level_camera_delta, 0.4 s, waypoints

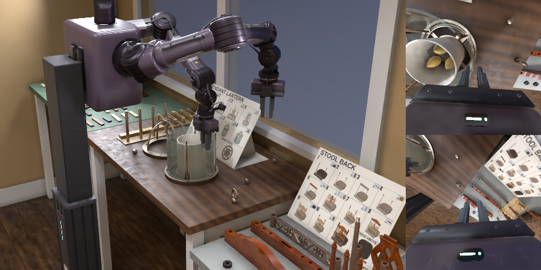R 224 622 1705, 0 100 0, 97 0 -25, 18. L 12 825 1890, 0 100 0, 59 0 -81, 17. Base. Camera 990, 0 38 92, 100 0 0

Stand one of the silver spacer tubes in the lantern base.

R500500500500499499500 L499491500500500500501 B500500500
